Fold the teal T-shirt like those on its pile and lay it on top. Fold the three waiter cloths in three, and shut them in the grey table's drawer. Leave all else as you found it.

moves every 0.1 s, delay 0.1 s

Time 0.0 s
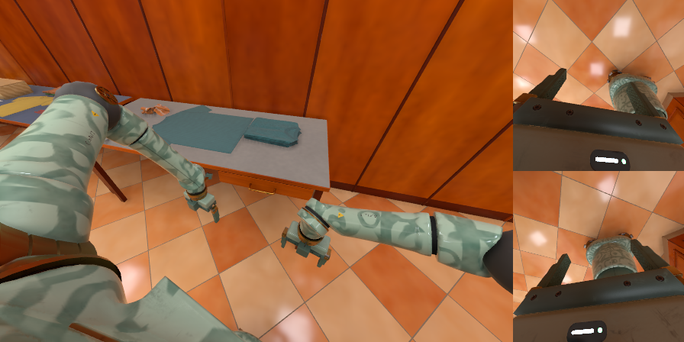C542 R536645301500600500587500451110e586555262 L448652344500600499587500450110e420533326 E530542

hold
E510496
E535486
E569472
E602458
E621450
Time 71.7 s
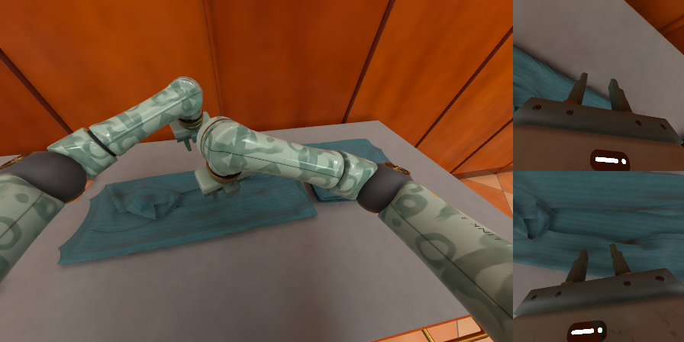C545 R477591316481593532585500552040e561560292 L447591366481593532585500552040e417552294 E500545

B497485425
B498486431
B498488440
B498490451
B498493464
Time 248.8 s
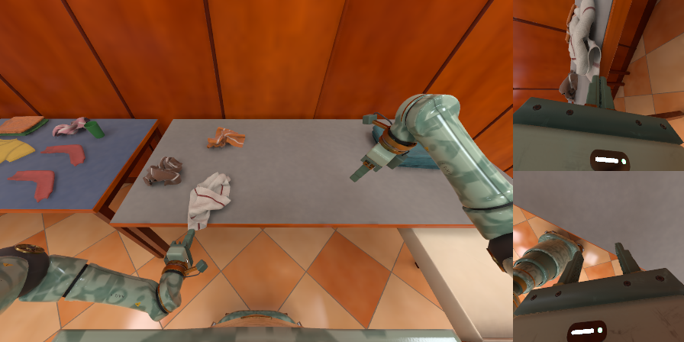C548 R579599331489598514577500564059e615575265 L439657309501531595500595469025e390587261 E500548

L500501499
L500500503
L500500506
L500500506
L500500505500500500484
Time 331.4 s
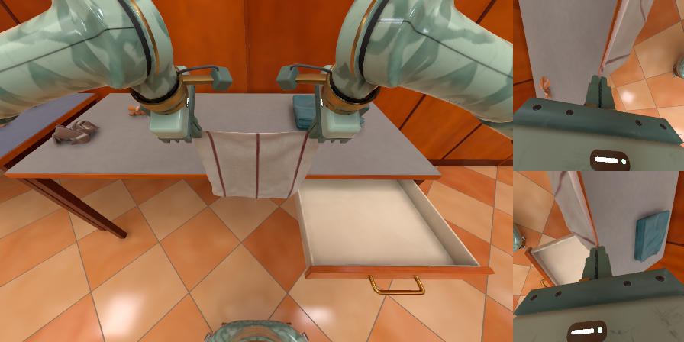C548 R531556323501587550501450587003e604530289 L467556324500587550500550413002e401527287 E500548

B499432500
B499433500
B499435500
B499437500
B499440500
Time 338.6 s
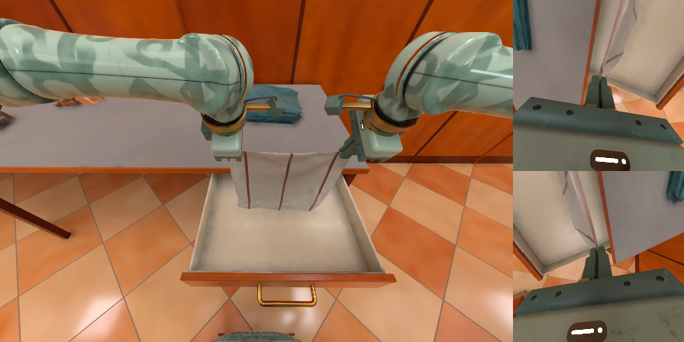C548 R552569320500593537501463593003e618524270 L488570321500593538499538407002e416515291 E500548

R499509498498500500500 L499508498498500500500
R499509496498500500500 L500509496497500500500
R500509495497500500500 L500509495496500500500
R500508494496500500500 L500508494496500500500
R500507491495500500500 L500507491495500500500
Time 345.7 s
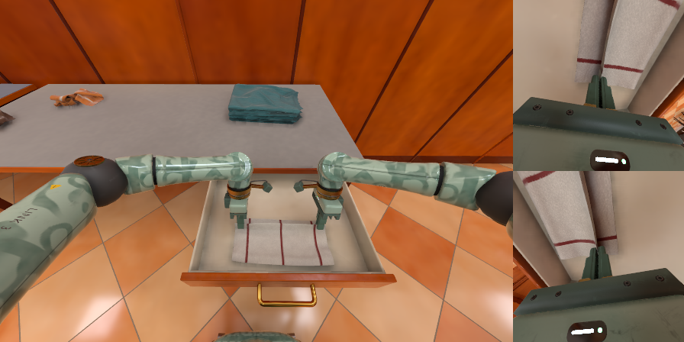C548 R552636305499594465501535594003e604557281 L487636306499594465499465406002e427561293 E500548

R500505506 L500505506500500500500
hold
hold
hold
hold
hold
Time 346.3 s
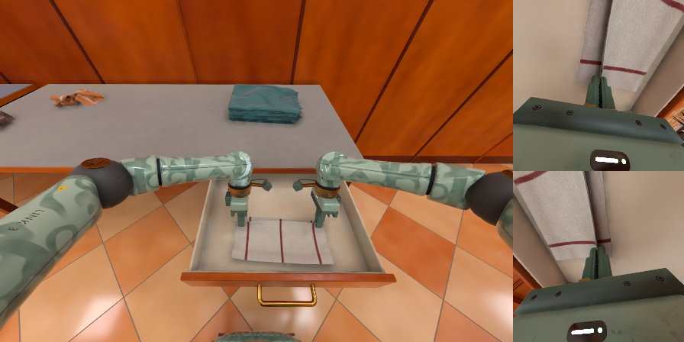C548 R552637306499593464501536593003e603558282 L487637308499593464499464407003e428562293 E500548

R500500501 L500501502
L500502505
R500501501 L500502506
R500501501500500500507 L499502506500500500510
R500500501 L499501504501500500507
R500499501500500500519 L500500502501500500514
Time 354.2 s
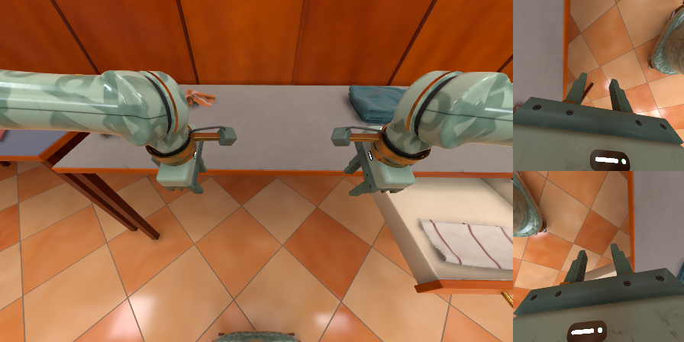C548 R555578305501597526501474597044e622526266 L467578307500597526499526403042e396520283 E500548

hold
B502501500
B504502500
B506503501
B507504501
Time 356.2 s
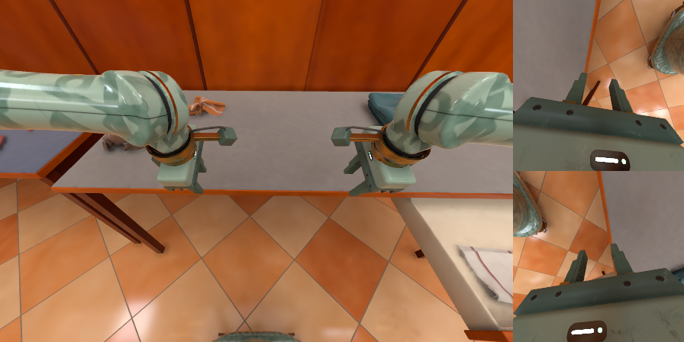C548 R554578306500597526501474596044e621526267 L467578307500597526499526403042e395520284 E500548

B525515501
B525516500
B525516500
B526516500
B526516501
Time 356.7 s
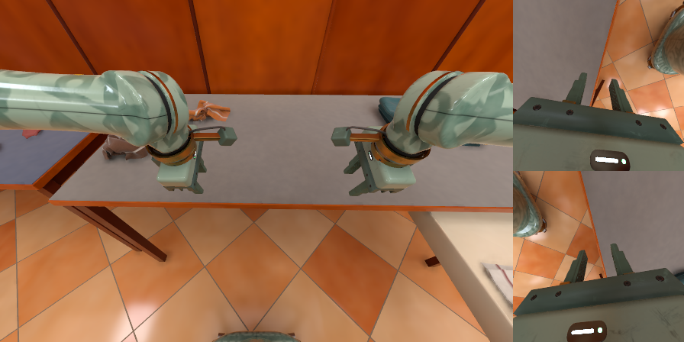C548 R555578305500597526501474597044e622526267 L467578307500597526499526403042e395520284 E500548

B526517501
B526517500
B527517500
B526516500
B526516501
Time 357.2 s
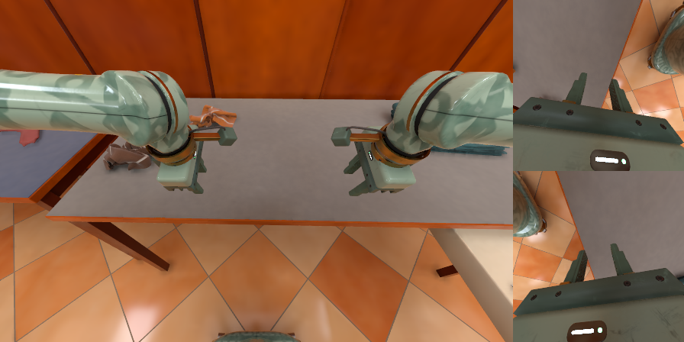C548 R555578306500597526501474597044e622526267 L467578307500597526499526403042e395520284 E500548

B526516500
B526517500
B525516500
B524516501
B523515501
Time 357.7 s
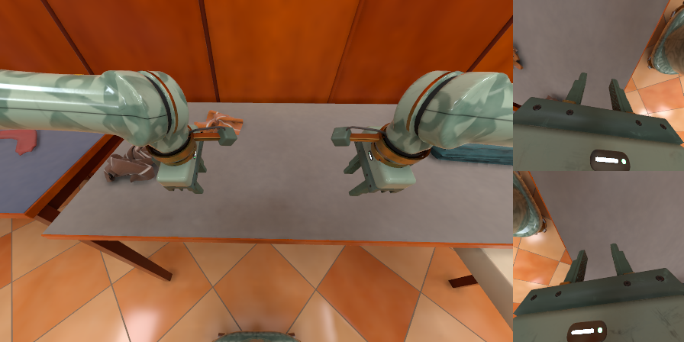C548 R555578305500597526501474597044e622526267 L467578307500597526499526403042e395520284 E500548

B523515500
B523514500
B522513500
B520513500
B519512500
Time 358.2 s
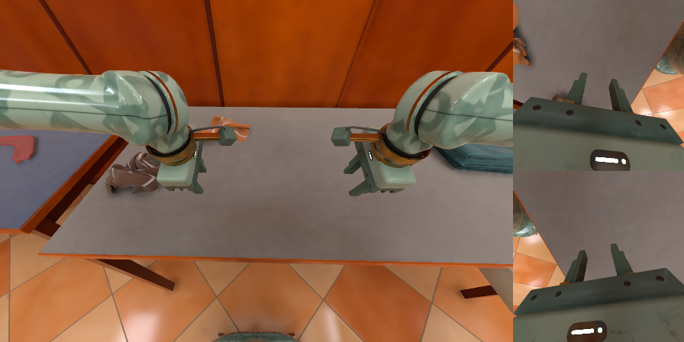C548 R555578305500597526501474597044e622526267 L467578307500597526499526403042e395520284 E500548

B519512501
B518511501
B516510500
B515509500
B514509500
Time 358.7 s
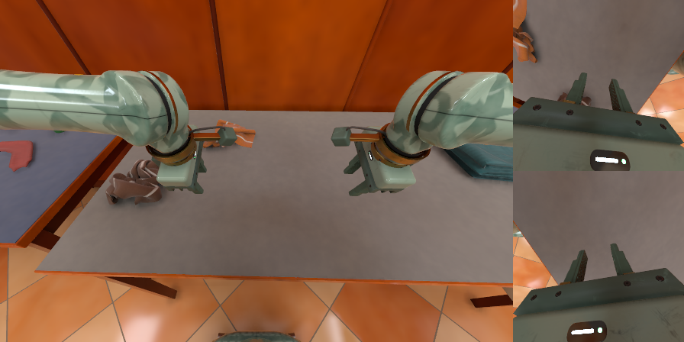C548 R555578305500597526501474597044e622526266 L467578307500597526499526403042e396520283 E500548

B512508500
B511507500
B510506500
B508505500
B506504500
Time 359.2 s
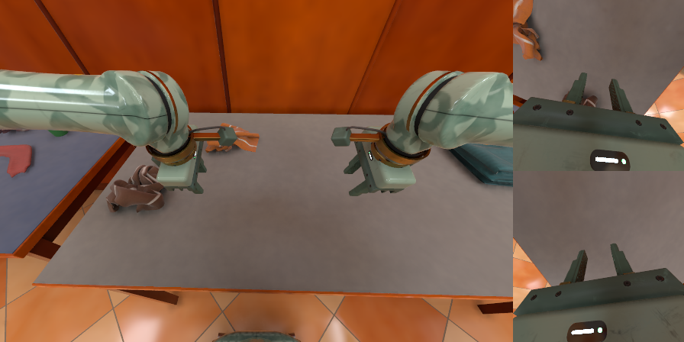C548 R555578305500597526501474597044e622526266 L467578307500597526499526403042e396520283 E500548

B505503500
B504503500
hold
hold
hold
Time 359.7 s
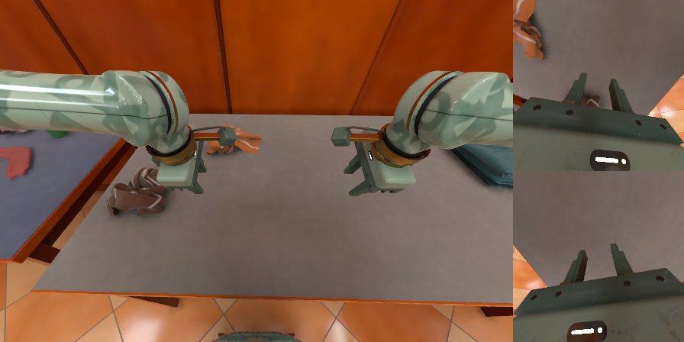C548 R555578305500597526501474597044e623526266 L467578307500597526499526403042e396520282 E500548

hold
hold
L502500504500497499500
L504499508500494498500
L505499511500492497500
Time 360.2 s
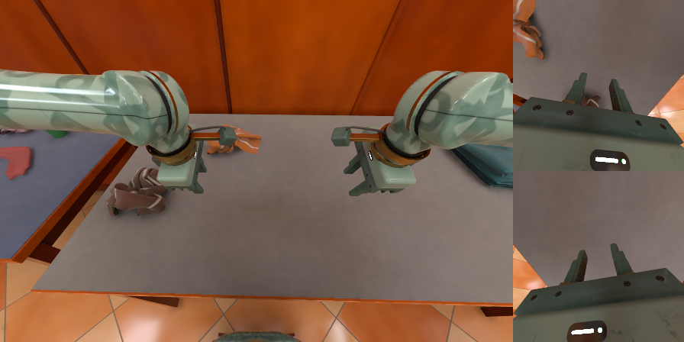C548 R555578306500597526501474597044e622526266 L468578308500597526501526403042e397520283 E500548

L505500513500491496500
L506500515500489496500
L507500516500488495500
L508500518500487495500
L508500519500487495500
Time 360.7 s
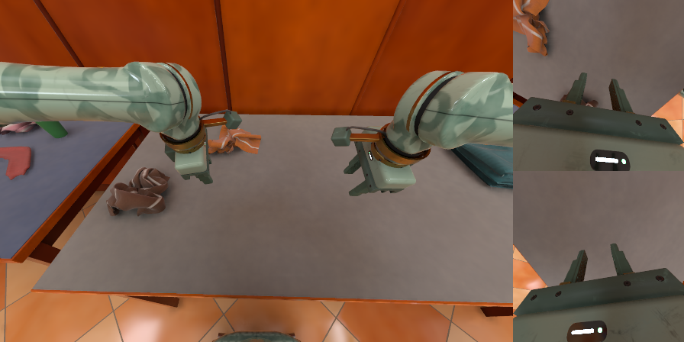C548 R555578305500597526501474597044e622526266 L471578315502597526521525405042e400520286 E500548

L509501521500486494500
L509501522501485494500
L509501523501484494500
L510501524500483494500
L510502526500483493500
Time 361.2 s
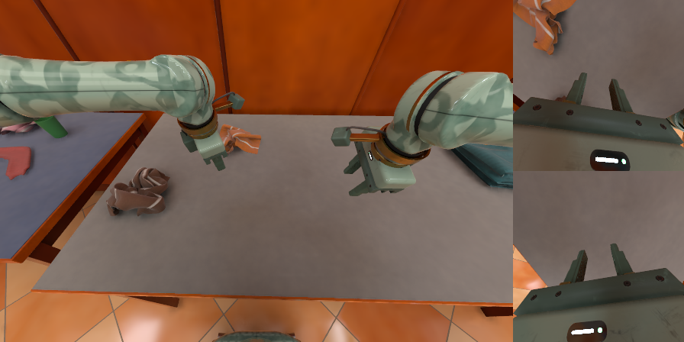C548 R555578305500597526501474597044e622526266 L476579327504596526548521415042e406522289 E500548

L511503526500483493500
L510503527501483493500
L510503527501482493500
L510503527500482493500
L511504527500483493500
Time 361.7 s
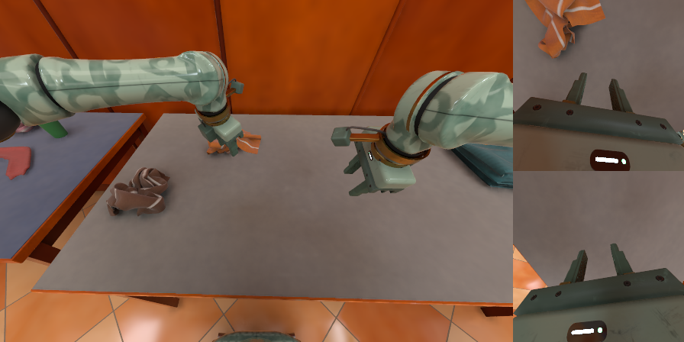C548 R555578305500597526501474597044e622526266 L481580341507596528575513435042e414524293 E500548

L510504527501483493500
L510504526501483493500
L510506525502484495500
L510510525503484496500
L509514524505485497500
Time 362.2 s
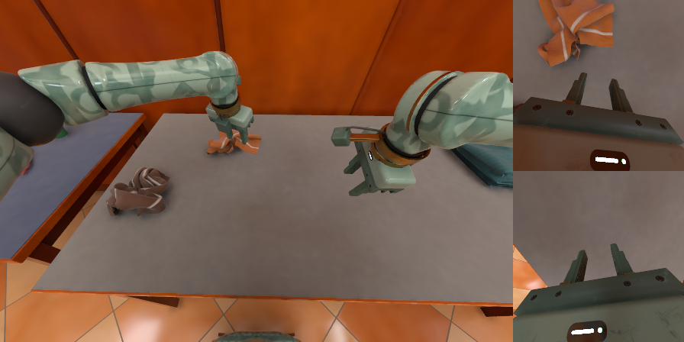C548 R555578305501597526501474597044e622526266 L487584355508595531592505460042e425528296 E500548

L508518523505486497500
L507521522504487497500
L507522521504488497500
L507521518504489498500
L506520516504490498500
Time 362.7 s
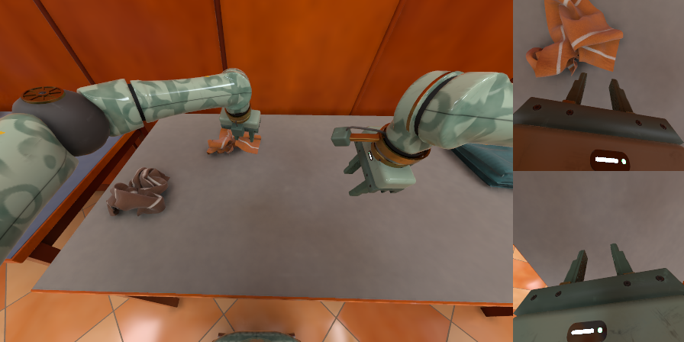C548 R555578305500597526501474597044e622526266 L490594367504592538599502484042e436535298 E500548

L505517514503491498500
L504514512502493499500
L503508507502496499500
hold
hold
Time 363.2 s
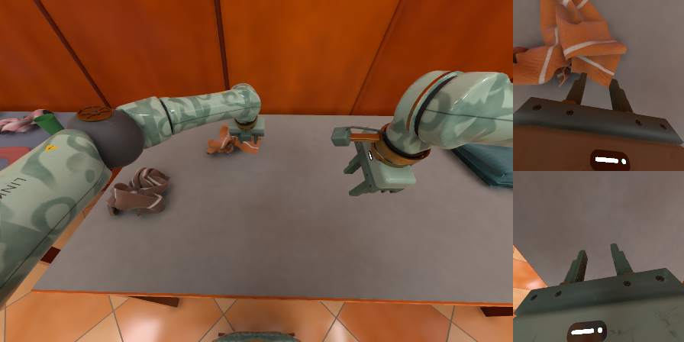C548 R554578305500597526501474597044e622526266 L493601373502591542600500497042e443540298 E500548

hold
L500503501
L499506502
L499509503
L499510504
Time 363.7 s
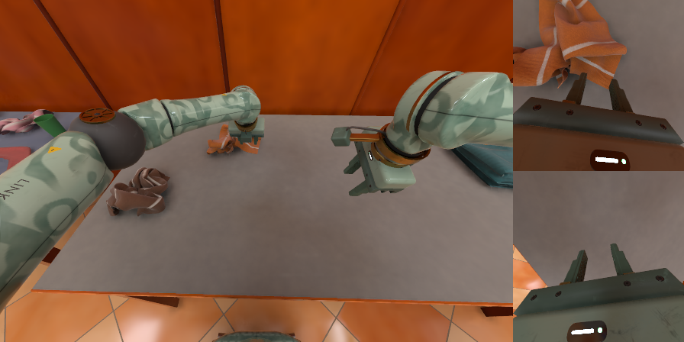C548 R555578305500597526501474597044e622526266 L492603374502591542600500497042e443542298 E500548

L500511504
L500512503
L500512503
L500511502
L501510501
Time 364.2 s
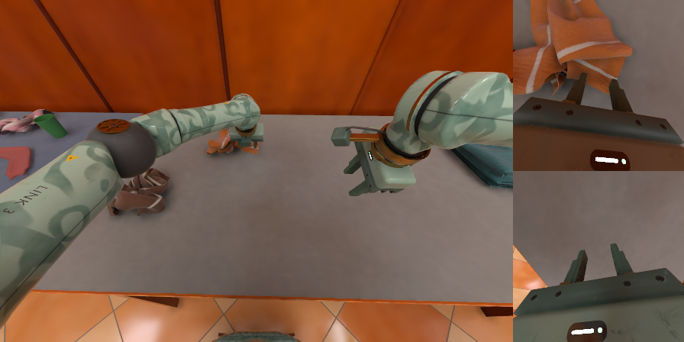C548 R555578305500597526501474597044e622526266 L492609376502591542600500497042e447546297 E500548

L500508501
hold
hold
hold
L499502500500500500496
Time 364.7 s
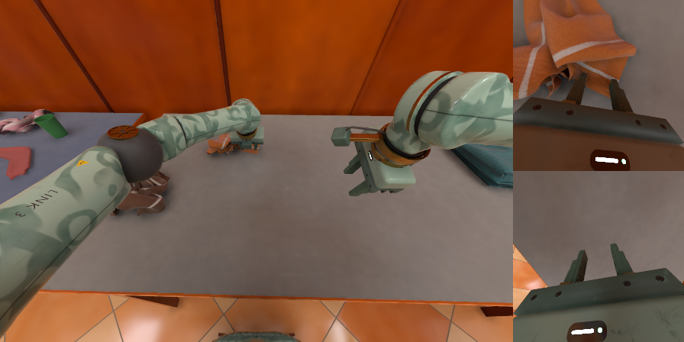C548 R555578306500597526501474597044e622526266 L493612376502590543600500497042e448547297 E500548

hold
hold
hold
L500502500500500500494
hold
L500502500499500500495
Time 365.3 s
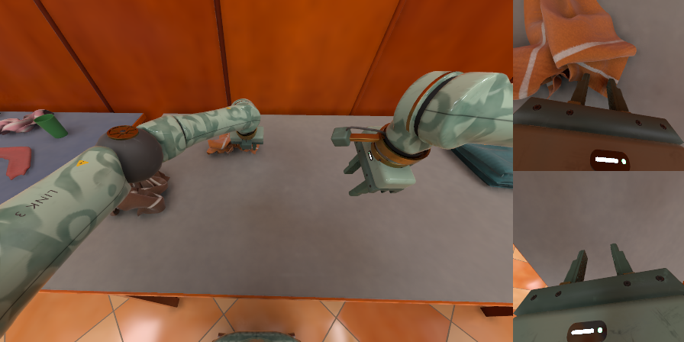C548 R555578306500597526501474597044e622526266 L493612377502590543600500497032e448547297 E500548

hold
hold
hold
L500501499500500500495
hold
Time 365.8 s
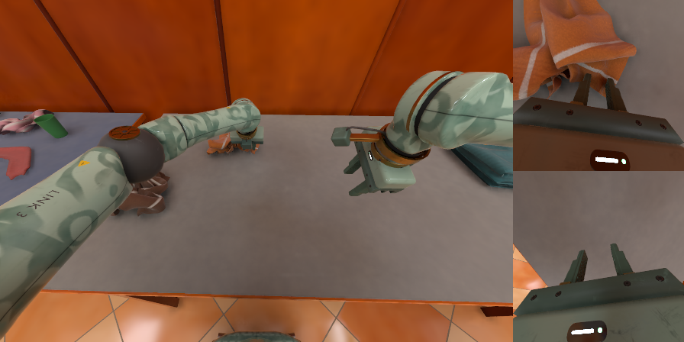C548 R555578306500597526501474596044e622526266 L492612377502591542600500497023e449547297 E500548

hold
hold
L500502499500500500495
hold
hold
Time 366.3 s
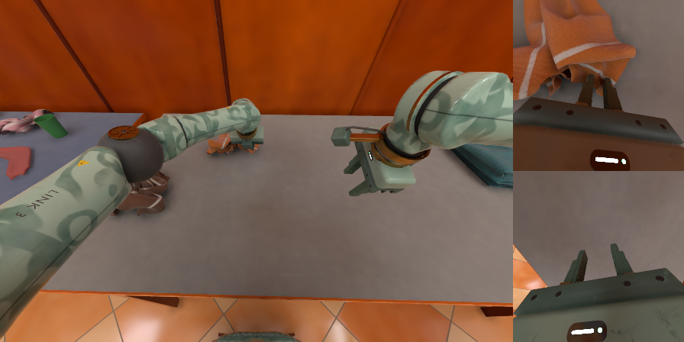C548 R555578306500597526501474596044e622526266 L492612377502590543600500497018e448547297 E500548

hold
L500502499500500500495
hold
hold
hold
L500502500499500500496
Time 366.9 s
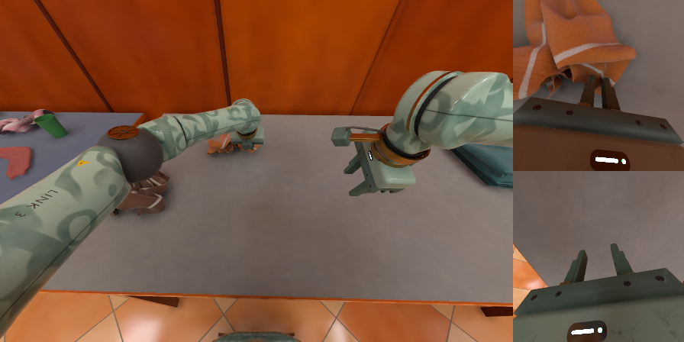C548 R555578306500597526501474597044e622526266 L493612377502590543600500497013e448547297 E500548

hold
L499502499500500500497
hold
hold
hold
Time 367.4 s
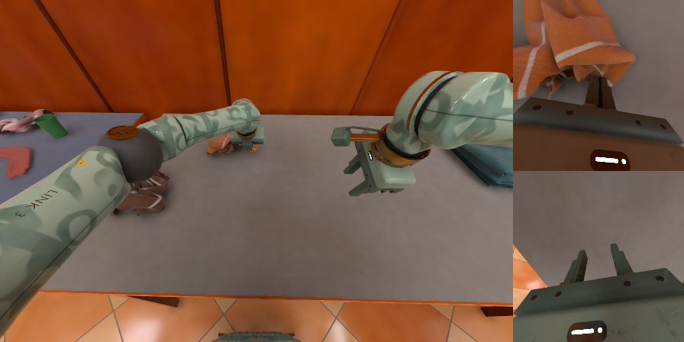C548 R555578306500597526501474597044e622526266 L493612377502590543600499497003e448547297 E500548

L499502499499500501495
hold
hold
L499502500500500500500
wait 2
L499500499
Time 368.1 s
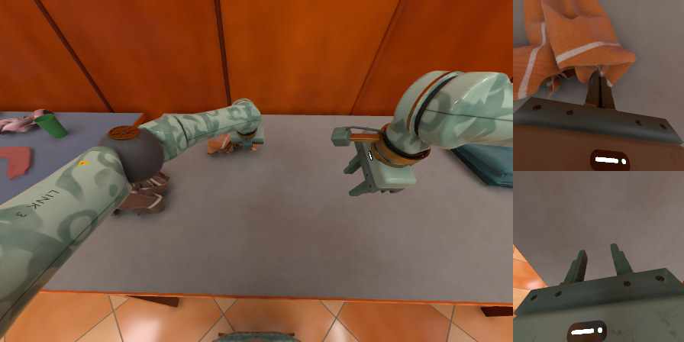C548 R555578306500597526501474596044e622526266 L493612377502590543600500497002e448547297 E500548

L499497499
L500491498
L500483496e493487502
L500483496e493486502
L499491497
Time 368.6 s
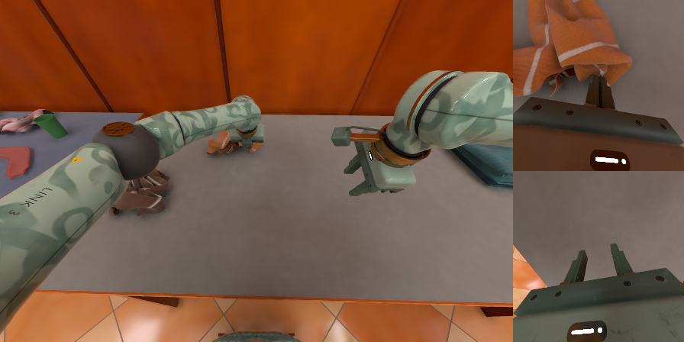C548 R555578305500597526501474597044e622526266 L492607376501590543600500497002e446543298 E500548

hold
hold
hold
L500493497501501500500
L501486495502503499500
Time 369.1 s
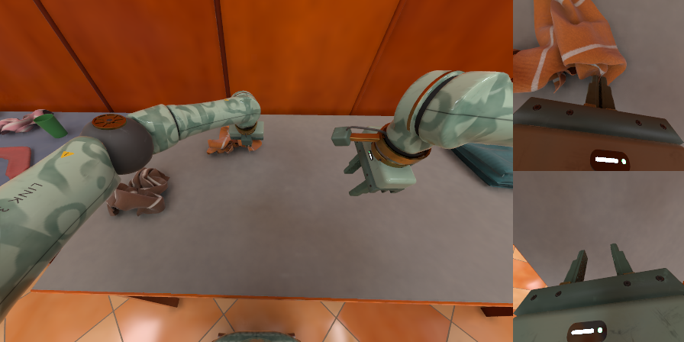C548 R555578305500597526501474597044e622526266 L492606375501591542600500497002e445542298 E500548

L500481493502504499500
L500480492502504499500
L500479492503505499500
L500476492503506499500
L500474491503506499500
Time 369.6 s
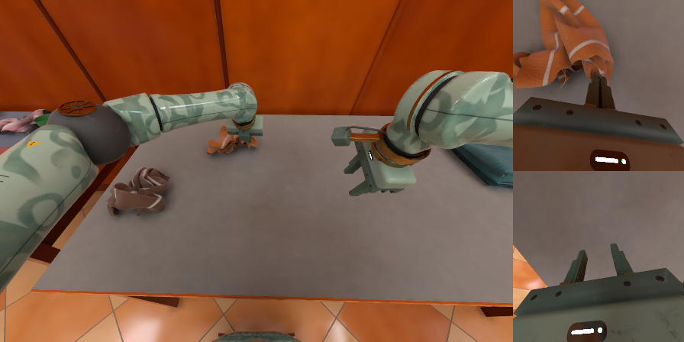C548 R555578305500597526501474597044e622526266 L492596372506588547599499489002e435536298 E500548

L501472490503506499500
L501471489504507499500
L501470488504507499500
L500468488504507499500e483481495
L500467487504508499500
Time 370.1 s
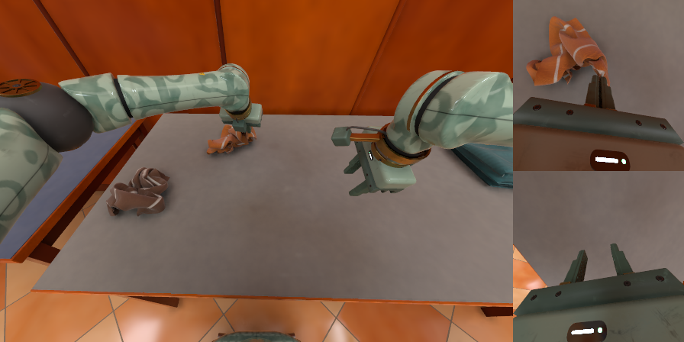C548 R555578305500597526501474597044e622526266 L493582366513585551597498478002e426527296 E500548

L501465487505508499500
L501464486505508499500
L501463486505509499500
L500462486505509499500
L500461486505509499500
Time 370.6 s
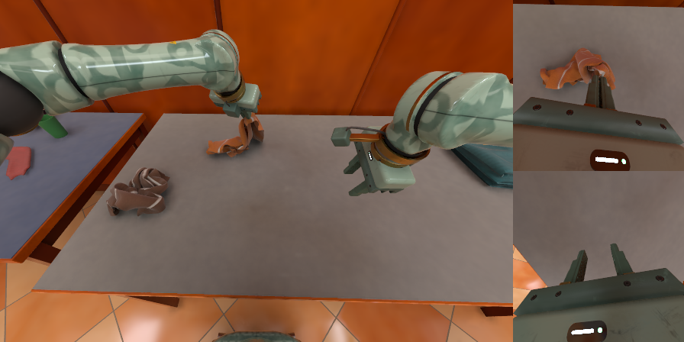C548 R555578306500597526501474597044e622526266 L493563359523580556593499463002e417519293 E500548

L501461485504509498500
L501461485504510498500
L501460485503510497500
L501460484503510497500
L501460484503509497500
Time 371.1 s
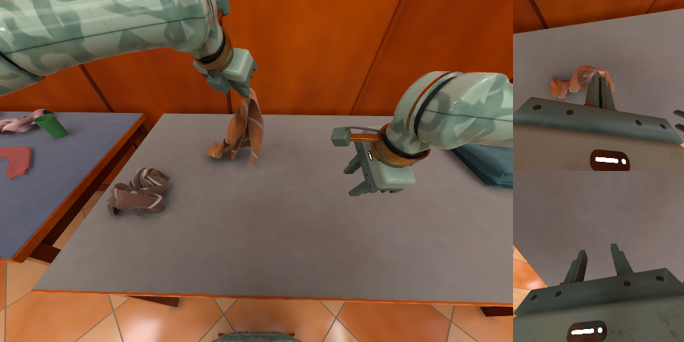C548 R555578306500597526501474597044e622526266 L493543352536574557585499448002e410513288 E500548

L501460485503509497500e491486491
L501460485503510497500
L501461485503510497500
L501462485502509498500
L501463486502509498500
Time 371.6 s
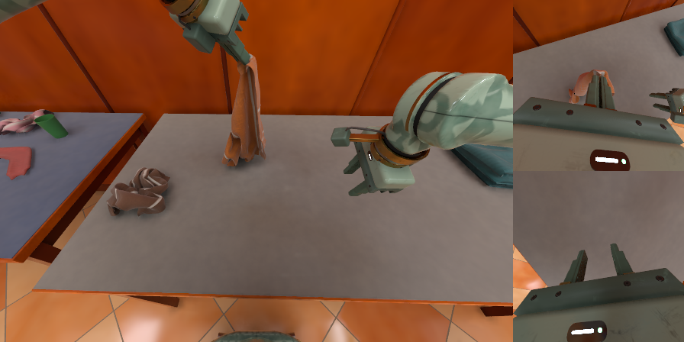C548 R555578306500597526501474597044e622526266 L494523345549569554575498434002e406507284 E500548

L501464485503509497500
L501465486503508497500
L501465487503508497500
L501467487502508498500
L501469487502508498500
